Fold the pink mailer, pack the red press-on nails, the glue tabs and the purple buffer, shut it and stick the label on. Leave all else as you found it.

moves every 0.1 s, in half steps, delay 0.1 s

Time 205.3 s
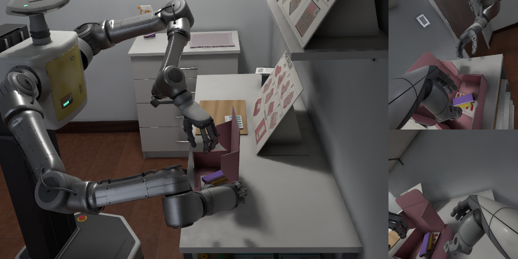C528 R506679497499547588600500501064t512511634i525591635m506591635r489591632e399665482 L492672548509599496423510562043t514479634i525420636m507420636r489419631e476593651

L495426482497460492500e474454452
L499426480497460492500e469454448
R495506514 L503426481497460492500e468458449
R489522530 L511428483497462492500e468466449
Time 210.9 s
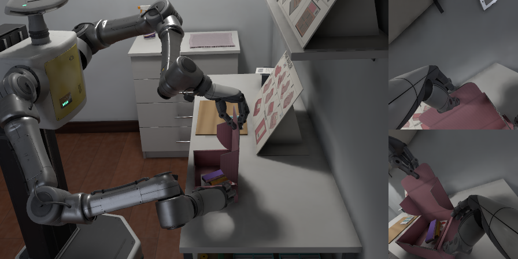C528 R501694515500546589600495502063t512511633i525591636m506591635r489591632e390680486 L522652539525597500403525499000t517458634i524444635m506443635r489442632e467590626

Ri490498500 Lt501481493
Lt501481493
Rt500499501 Lt501481493
Lt501481493
Lt501481493
L499500501500500497500t501481493
Rm501501501 L493502502499500483500t501481493r500505498e494494492
L485504502500500470500t501481493
R497522503 L477506501500500462500t501481493
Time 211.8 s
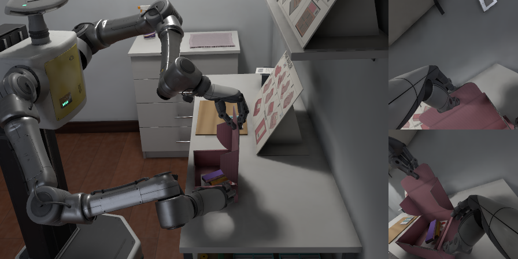C528 R501694515500546589600495502064t512510634i525591636m506591635r489591632e389680486 L522652539530595500405530499000t517458634i524444635m506443635r489442632e467590626

Ri490499499 L479508502500500462500t501481493
L482510502498498460500t501481493
L483514501500498462500t500481493
L486518501501500460500t500481493e484524461
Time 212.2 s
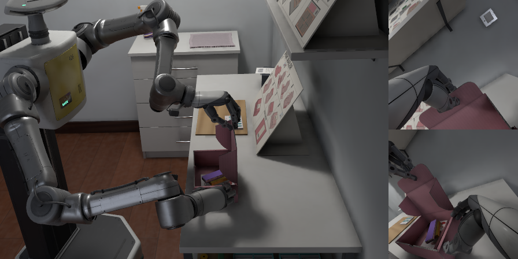C528 R501694515500546589600496502064t512510634i525591636m506591635r489591632e390680486 L518652539554584500416554500000t517458634i524443635m506443635r489442632e465590622

Ri489499499 L489524500501500460500t500481493e483530460
L492528500498498460500t500482492e483538460
L496534502500498462500t500482493i499511495
L506540500500498462500t500483493m500506497r500507497
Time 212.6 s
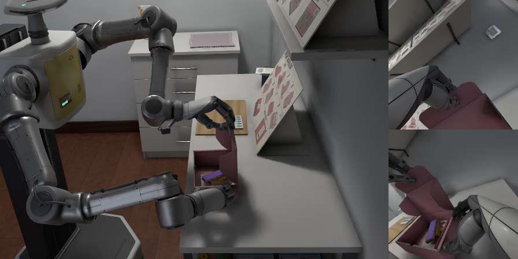C528 R501694515500546589600496502065t512511634i525592636m506592635r489591632e390679486 L516654539578563500437578499000t517457633i524442636m506442636r489441632e461596613

L514544499500500462500t499485495i498512495e502592474
Ri490498499 L520546499500500467500t499487495m500508496r500508496e511602491
L524546500500500473500t501484494m500507497r500505498e511598500
L527540500499500480500t502483493i497511495r500503499e507582501
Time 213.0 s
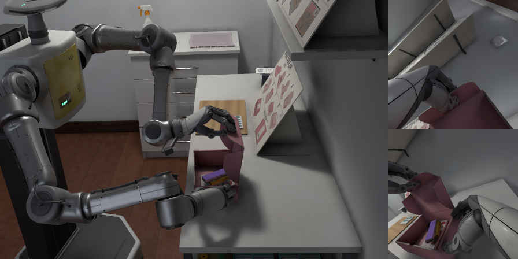C528 R501694515500546589600496502065t512510634i525591635m506591635r489591632e390679486 L518659539591541501459591500000t518456633i525442636m506441635r489442631e463613611

Rt500501499i490498499 L530538500499500486500t502482493m500506497r500502499e504576501
L530536500500500492500t502482493e504570504
L531536501500500494500t502482493e505566513
L531536501t502482493e503560511
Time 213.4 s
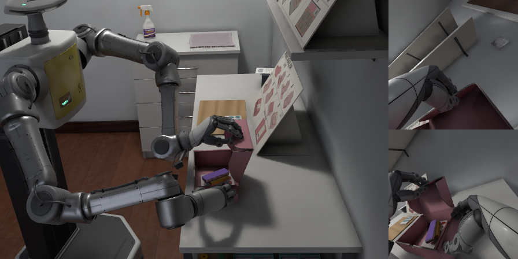C528 R501694515500546589600496502064t512511634i525591635m506591635r489591632e390679486 L523664539595532501468595500000t518456634i524441635m507441635r489441632e463623611

Rt500499501m502500501 L530534500t502482493m499508497r500502499e500552511
L518526501t502483493e500538508
Lt501483492i498513495
Rm502501501 Lt501483493
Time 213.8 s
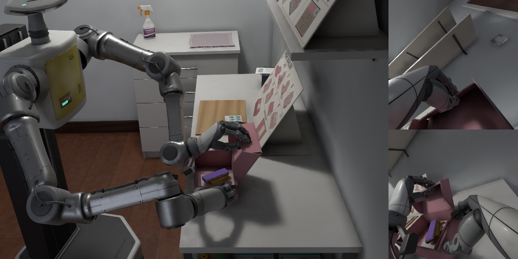C528 R501694515501546589600496502064t512510634i525591635m506591635r489591632e390679486 L529668539595530501470595499000t518456634i524440636m506439636r489440632e464633614

Lt501483493
Lt501483493
Lt501483493r500502499
Lt501483493
Rt500500499 Lt501483493
Lt501483493
Lt501483493
Lt501483493
Lt501483493
Rt500500501 L499508501t501487495i499510497m500507497r500501500
L487502502500500506500t500495498i500503499m500502499e505502510
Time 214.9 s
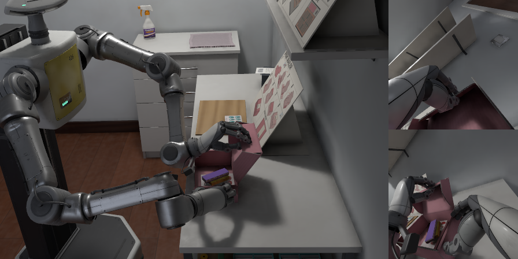C528 R501694515500546589600496502064t512511633i525591635m506591635r489591632e390680486 L529669539595530501470595499000t518456633i525440636m506439636r488440632e464633614

L477492501500502508500t500501500i499500500m500499500r500499500e512498516
L473486500500502511500i499500500e512490514
Ri490498500 L473484500500502511500t500501500i499500500r500499499
L475482501500500511500t500501500i500500499m500500499
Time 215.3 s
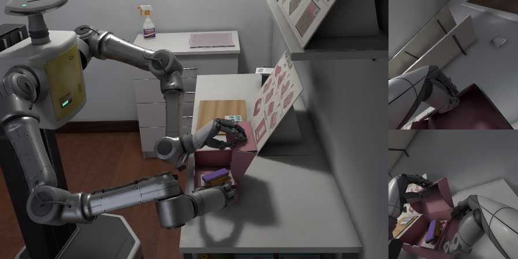C528 R501694515500546589600496502064t512510634i525591635m506591635r489591632e390679486 L523666539594535499465594500004t517457634i525438637m507437637r488438632e467630617

L475480501500500511500t500503500i500498499m500498499r500497500
Rm502501501 L473482500500500511500t499507500i500494499m500494499r500493500
L472482501502500510500t498510500i500490498m500490499r500491500
Ri490498499 L473482503502500510500t498512500i500487498m500487499r500490500
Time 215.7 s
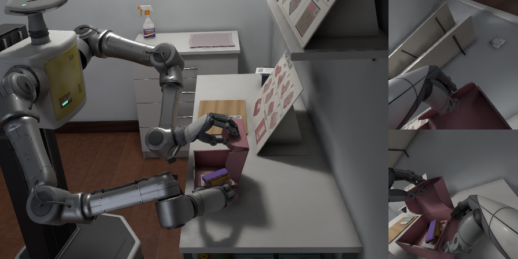C528 R501694515500546589600496502064t512511634i525591636m506591635r489591632e390679486 L518662539591541499459591500013t517462634i525433636m507433635r488434631e468627618

L473482503500500511500t498512500i500488499m500489499r500490500
L470482503499500510500t498512500i500491501m500491500r500490500e501480501
L470482503499500510500t498511500i500493501m500493500r500490500e501480499
L472484501500498511500m500496501e500484497
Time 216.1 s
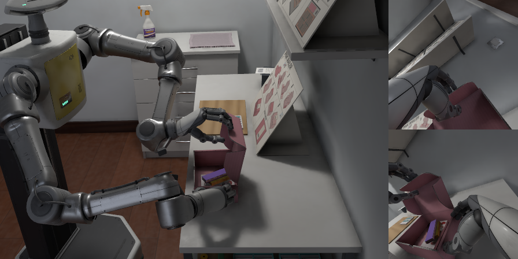C528 R501694515500546589600496502064t512511634i525591636m506591635r489591632e390679486 L512659539588548498452588501041t514477634i525419635m507419635r488421632e469623620

L473482500500498511500e498476496
L484476494498500517500e499470499
Rm502502501 L498470487495500526500e502468504
L506466484494500530500
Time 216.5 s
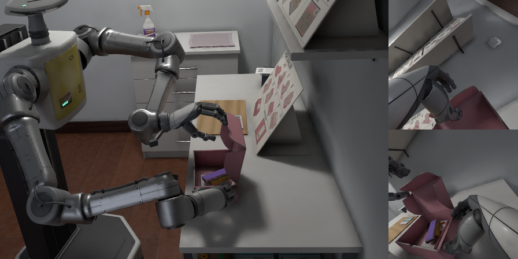C528 R501694515500546589600496502064t512511634i525591636m506591635r489591632e390680486 L507655538582557498443582500050t513482634i525416635m507416635r488416632e469617620

L508466485494502530500
L509468487494502527500
L514470488495502526500
L524476492498502523500
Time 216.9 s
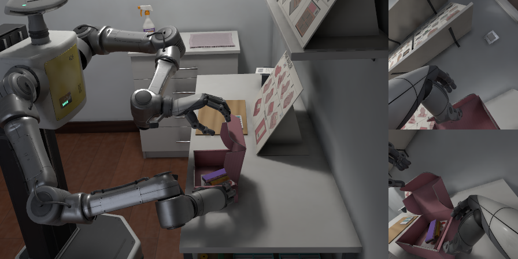C528 R501694515500546589600496502064t512511634i525591636m506591635r489591632e390680486 L508649534569573495427569497050t513482634i525416635m507416635r488416632e470612622

L532482497500502521500
L537486501500502521500
L537486501500502521500e505486513
Ri490499499 L538486500500502521500e502482507
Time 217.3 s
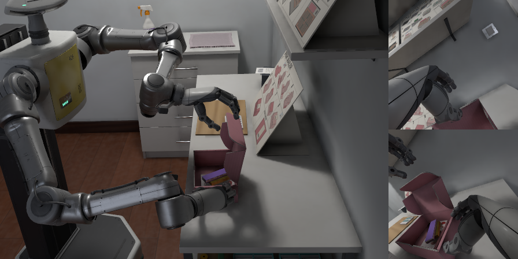C528 R501694515500546589600495502064t512511634i525591635m506591635r489591632e390680486 L514645534556583494417556497050t513482634i525416635m507416635r488416632e471610625

L535486500499502518500e502490504
L521490500e502498504
L509496502499500504500
hold
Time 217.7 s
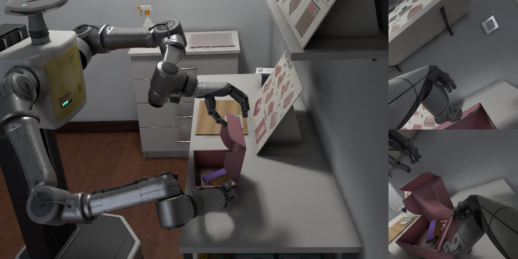C528 R501694515500546589600496502064t512511634i525591635m507591635r489591632e390680486 L519643533547588493412547498050t513482634i525416635m507416635r488416632e471607626

hold
Rm502502501 L524510500500500511500
L545520501501502523500
L557524500500502530500
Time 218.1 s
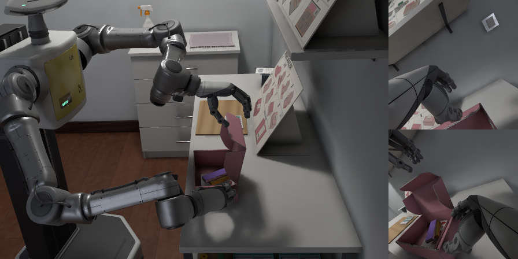C528 R501694515500546589600496502065t512511634i525591635m507591635r489591632e390680486 L523645533540592493408539498050t513482634i525416635m507416635r488416632e471608626

L551526501500502530500
Ri490498499 L524532500500502530500
L494536500500502527500e497508492
L469528501501502520500
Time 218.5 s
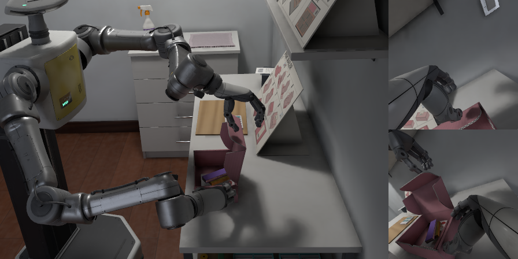C528 R501694515500546589600495502064t512510634i525591635m507591635r489591632e389680486 L528652533519598493402519499050t513482634i525416635m507416635r488416632e471611624

L453518503500500511500
L448516504500500508500
L449522502500500508500
L452526502500500508500t500501501
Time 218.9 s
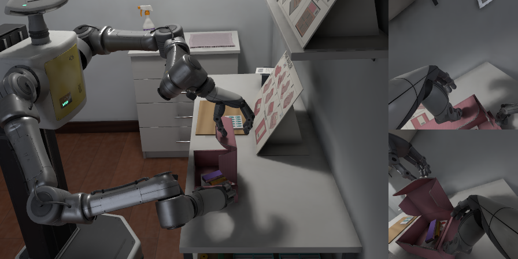C528 R501694515500546589600496502065t512511634i525591635m507591635r489591632e390680486 L517656533512599493401512499049t513481634i525416635m507416635r488416632e472612626

Rt500500499i489498500m502502502 L452528502500500508500
L455532502500502508500t500502501
L458536502500502508500e501512501
L462540503500500508500
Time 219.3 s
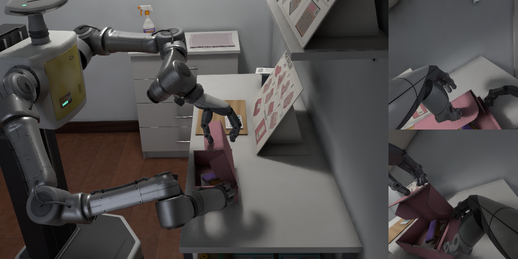C528 R501694515500546589600495502064t512511633i525591636m506591636r489591632e390680486 L507662533507599492400507500049t513482635i525416635m507416635r488416632e473615627

L465542503500500508500
Rt500500501 L466546501502500507500
Rm502502501 L470548500
Ri490498499 L475544501501500490500t500500499
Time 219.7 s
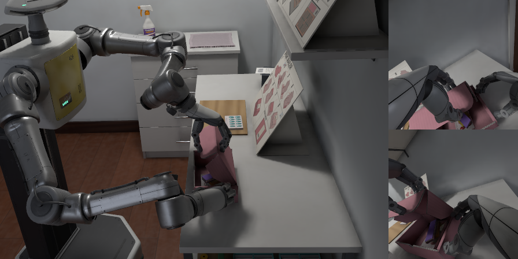C528 R501694515501546589600495502064t512510634i525591636m506591636r489591632e390680486 L501669533503600493400503500052t513484635i525416635m507415636r488416632e473618627

L479538502500498476500t500499499i500501501
L482538502500498467500t501497499
L485540502499498466500t501493499i500502500r500503500
L487540502499498466500t501491499i500504499m500503499r500505500e488522478
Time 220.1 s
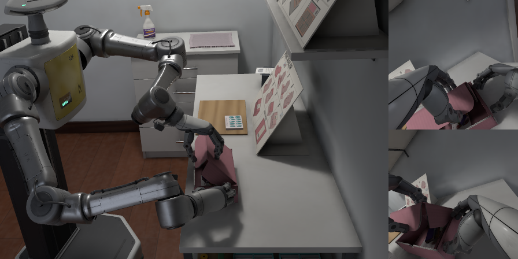C528 R501694515501546589600495502065t512511634i525591636m507591636r489591632e390680486 L497677533520598493402520499054t513485634i525416636m507415635r488416632e472623626

Ri490498499 L490542502499498466500t501491499
Rm502502501 L490540502499498466500t500492500i500503500m500503500r500501500
L487538502499498469500t500493500m500502500r500501500
L493524502499498480500t500494500i500502500
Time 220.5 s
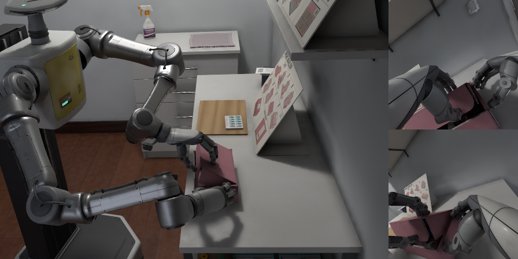C528 R501694515500546589600496502065t512511634i525591636m507591635r489591632e390680486 L495684534543590493410543497047t513481634i525419635m507417635r488419632e470628622

Ri490498499 Lt500494500m500502500
Lt499497500
Lt499498500i500501500m500501500
L504504501501500501500t499499499i500499500
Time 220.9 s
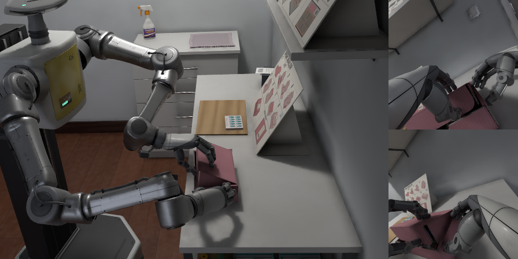C528 R501694515500546589600496502065t512511634i525591635m507591635r489591632e390680486 L494686534549587493413548497046t513481634i525420635m507418635r488419632e468631619

L506510503501500514500t499499499
L504514504501502528500t499499499
L502514504500502535500t500498500e512498519
Ri490497499 L497512503502504537500m500501500e512494519
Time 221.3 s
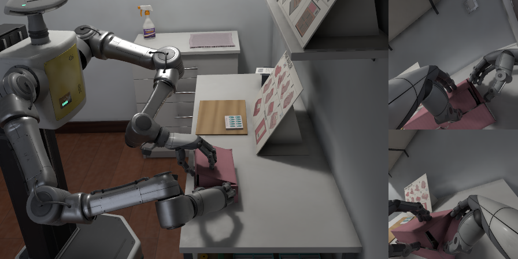C528 R501694515500546589600496502065t512510634i525591635m507591635r489591632e390680486 L494688534537593494407537498048t513482634i525419635m507417635r488419632e469631621

L489510500501504534500i500499500e509496517
L484512499500502533500m499500500r500496500
L487516499500502533500t500502500i500498500
Rt500500499 L493518502500502533500
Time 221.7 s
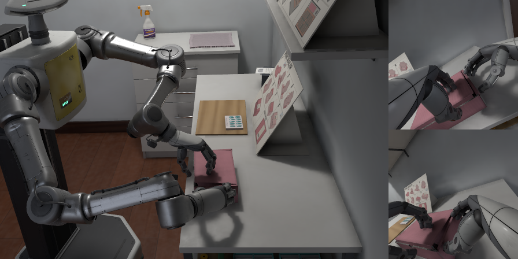C528 R501694515500546589600495502064t512510634i525591635m507591635r489591632e390680486 L490690534514599493401514500048t513481634i525418635m507416635r488418632e471630625

L496514502500502521500
L499506501499500510500
Ri489498499 Lm500502501
hold
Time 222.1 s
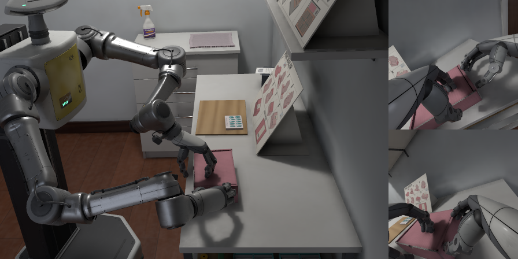C528 R501694515500546589600496502064t512510633i525591635m507591635r489591632e390680486 L489692534502600493400502501051t513482634i525417635m506414634r488416632e472632626

hold
Lm500504501e496528499
L500508500e490564505
Lm501504501e480596504
Lm501504501e469610499
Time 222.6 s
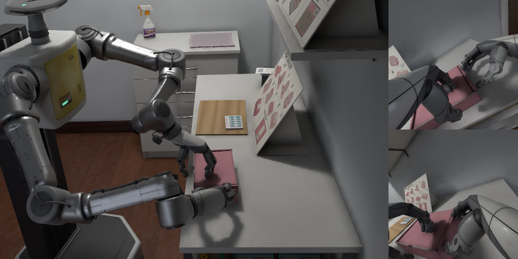C528 R501694515501546589600496502065t512510633i525591635m507591635r489591632e390680486 L489691534502600493400502501051t513482634i525416635m506415635r488416632e470642627

Ri490497500 Le460606493
Lm500503501e453598487
Le445592483
Le440586477
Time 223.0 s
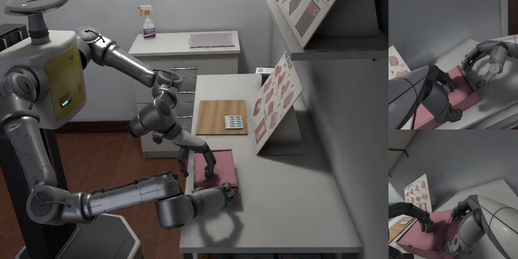C528 R501694515501546589600496502065t512510633i525591636m507591636r489591632e390680486 L489691534502600493400502501050t513482634i525416635m507417636r488416632e461661624

L500494506t500497500i500503500m500505500r500504500
L505464513t501493500i500506500m500506499r500505500e503494500
Rm501502500 L518442533t502490500m500506499r500505500e542454528
L532438562t501496500i500504500m500505499r500505500e568438562
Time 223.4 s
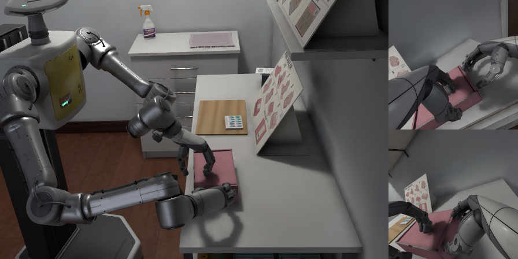C528 R501694515501546589600495502064t512510633i525591636m507591636r489591632e390680486 L489689535502600493400502501044t514480634i525419635m507421636r488419632e458666623

L544454589t500497500i500504500m500504500r500505500e578434590
Ri490497499 L550472600t500501500i500500501m500499500r500504500e571438606
L550484603t501490498i499505499m500502500e551460604
L550488603t500500501i500501500m500501500e533486600
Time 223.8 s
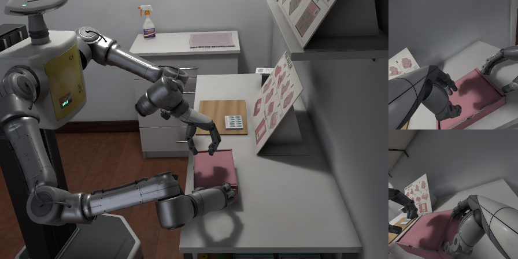C528 R501694515501546589600495502064t512510633i525591635m507591635r489591632e390680486 L498679553502600492400502500034t514474634i525424636m507425635r488425632e474652646

L547492606t499500500i500502500m499500500e521500598
L546494607t500490498i500507499m500503499e514502600
Rm501502501 L542496609501500499500t500501500i500501500m500500501e507504602
L536498609501500496500t500502500e502504605
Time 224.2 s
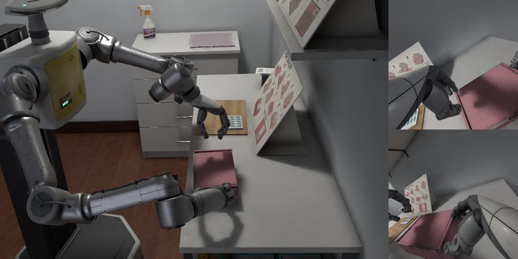C528 R501694515501546589600495502065t512510633i525591635m507591635r489591632e389679486 L507677575502600492400502501022t516467633i525430635m506427634r489425631e477653667

L530500609501502490500m500499501e495504609
L527502609501502484500t500502501e488504614
L523502611499502480500e480504617
L520504611499502480500e471504617
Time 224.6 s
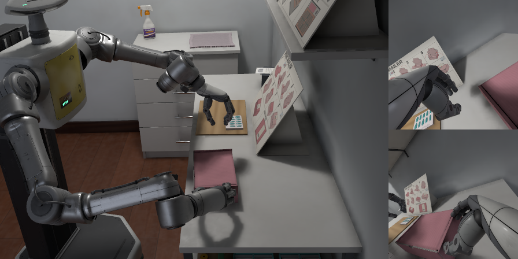C528 R501694515501546589600495502064t512510633i525591635m507591635r489591632e389680486 L513677598511599492401511502029t515472634i525427635m506426636r488425631e474654691

L520504611499504480500e463500618
L520506611499504480500e450510617
L520506611499502480500
L520506611499502480500
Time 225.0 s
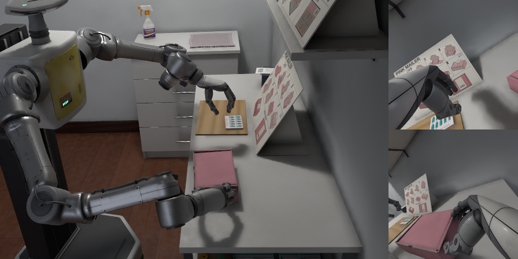C528 R501694515501546589600496502064t512510633i525591635m507591635r489591632e389679486 L517677621525596491403526504029t515472634i525427635m506426636r488425631e464655715

L519504610498502479500
Rm500502501 L518506611498502479500
L516506613500504479500e421468601
L516506613500504479500
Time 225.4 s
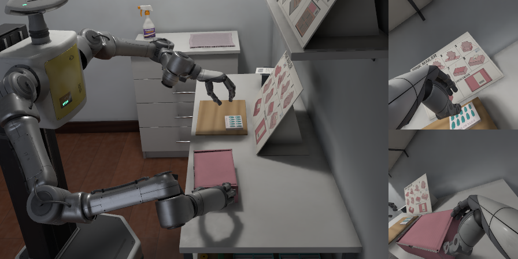C528 R501694516501546589600496502064t512510633i525591635m507591635r489591632e390679486 L520678641538592490408538505029t515472634i525427635m506426636r488425631e452653732

L515506611498502479500
Ri491498499 L512506611498502479500
L512506611498502479500e414462565
L512506611498502479500e416464556
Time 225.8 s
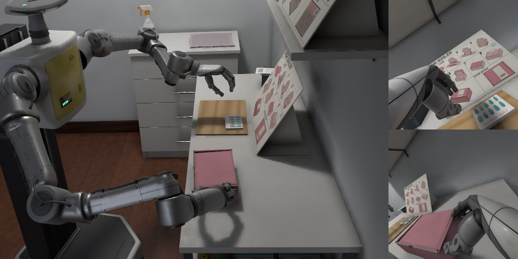C528 R501694516501546589600496502064t512510633i524591635m506591635r489591632e390679486 L523678667552584488416553508029t515472634i525427635m506426636r488425631e429643753

Rm501502502 L512506611498502479500e420474546
Rt500500501 L512508611498502479500e422490537
Ri491498500 L512506611498504479500e421520528
L512506611498504479500e419554518
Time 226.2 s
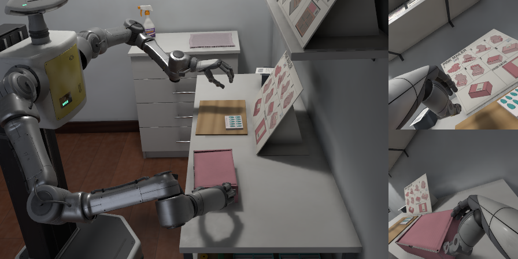C528 R501694516501546589600496502064t512510634i524591635m506591635r489591632e390680486 L525679688563577487424564509029t515472634i525427635m506426636r488425631e416639760

L513508610498502479500e414594505
L513506604498502479500
L513506601498500482500
L517510600498498485500e449716396
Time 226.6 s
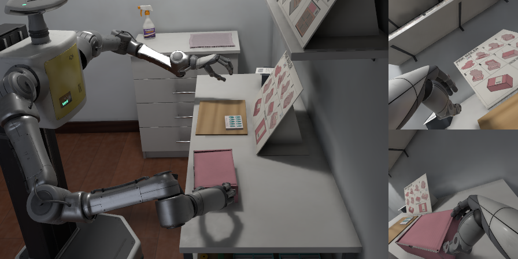C528 R501694516501546589600496501064t512510634i524591636m506591636r489591632e390679486 L528679712574565484436576512029t515472634i525427635m506426636r488425631e395665757

L520514594498500485500e489696370
L528516588496502483500e530646370
Rt500503500i498498500m500499500 L542516587496502480500
Rt500508500i499496500m500498500 L560520585498502482500
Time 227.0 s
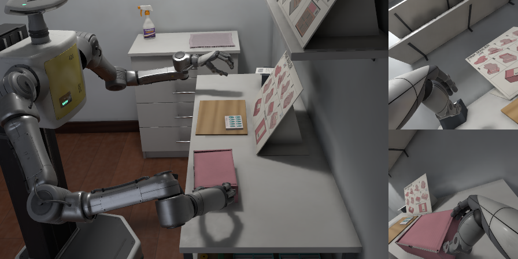C528 R501694516501546589600496502064t512510634i524591636m506591636r489591632e390679486 L531681730580558482443582511029t515472634i525427635m506426636r488425631e396693738

Rt500510499i499495499m500497499 L573520577500500489500
Rt500497500i497501500m500501500 L579518567500498494500
Ri497502500m500502500 L581516560
Rt499493500i496502500 L570512551
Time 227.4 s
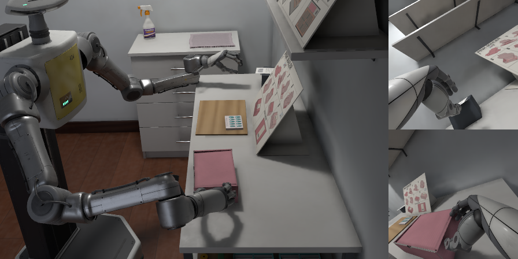C528 R501695515501546589600497501056t513518634i529590635m507589635r489591632e390679486 L545685746585550480452587511029t515472634i525427635m506426636r488425631e416696726

L556508540
Ri493501501 L535506524
Ri492500501 L517504511
hold
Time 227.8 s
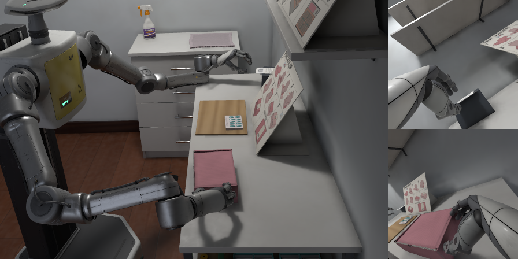C528 R501695515500546589600497501065t512511634i529592635m507591635r489591632e389679486 L557688755585549481452587511029t515472634i525427635m506426636r488425631e432687725

Ri492499500
Ri492499500
Ri492499500 L504500501503500508500
Ri491499500 L508498500505500518500
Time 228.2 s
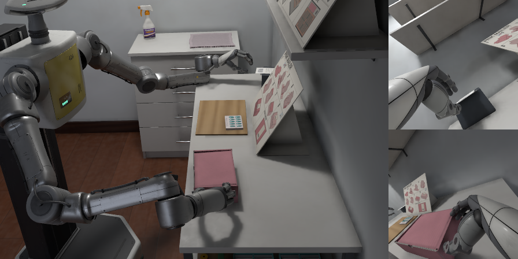C528 R501695515501546589600496501064t512511634i527591636m507591635r489591632e389679486 L558689755584551481450586511029t515472634i525427635m506426636r488425631e432686726

L511492500507500525500
Ri491500500 L508494497507500528500
Ri491500499 L506494497505500521500
L503496497503500511500
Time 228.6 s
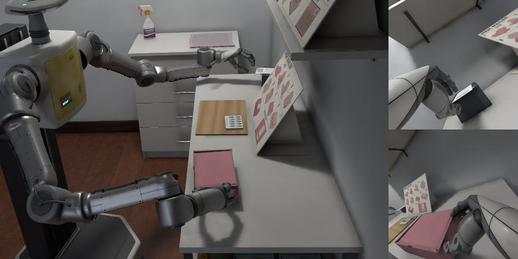C528 R501694515501546589600496501064t512511634i526591636m507591635r489591632e389679486 L559689755574565484437576514029t515472634i525427635m506426636r488425631e431681732

Ri491499499 L501498499
hold
Ri491499500
hold
L498498496
Ri491499500 L498498493
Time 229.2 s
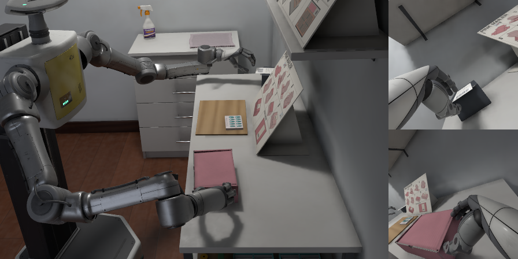C528 R501694516500546589600496502064t512511634i525591635m506591635r489591632e390679486 L559688755573567484435574515029t515472634i525427635m506426636r488425631e431679734

hold
Rm500501500
Ri491499500
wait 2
L509502490
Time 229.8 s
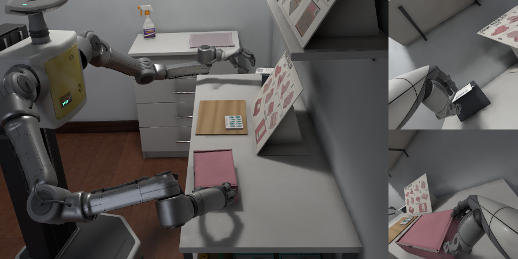C528 R501694516501546589600496502065t512511634i525591636m506592635r489591632e390679486 L559688755573567484435574515029t515472634i525427635m506426636r488425631e431679734

L523508481
L532512477
L535510480
L532508486
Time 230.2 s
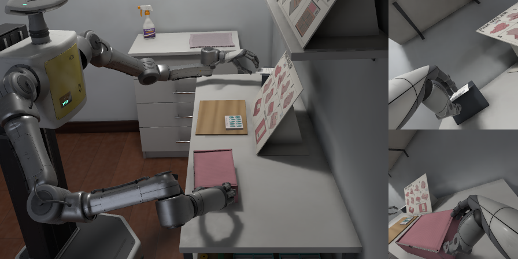C528 R501694516501546589600496502065t512511634i525591636m506592635r489591632e390679486 L565691751573567484435574515029t515472634i525427635m506426636r488425631e437678730

L529508489500500500500
L518504492
Rm500499500 L507500495
hold
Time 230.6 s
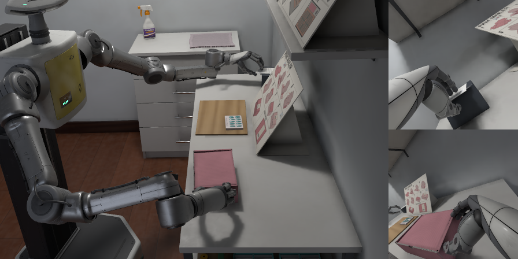C528 R501694516501546589600496502064t512511634i525591636m506592635r489591632e390679486 L569692750573567484435574515029t515472634i525427635m506426636r488425631e442676727

hold
Lt500498500i500501500m500502500r500502500
Ri491500499 Lt501494500i500504500m500506500r500505500
Lr500505500
Lt501495500i500504500m500506500r500506500
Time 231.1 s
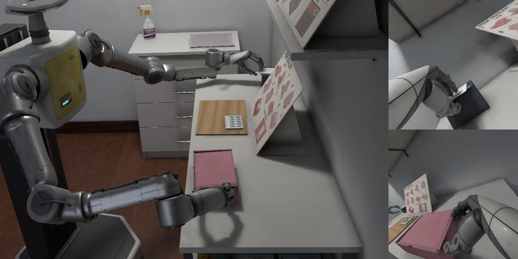C528 R501694516501546589600496502064t512511634i525591635m506591635r489591632e390679486 L569692750573567484435574515023t515468635i525429635m506430636r488429632e442676727

Lt501495500i500504500m500506500r500506500
L500498497t501495500i500504500m500506500r500506500
Lt501495500i500505500m500501499r500506500
Lt501495500i500505500r500506500
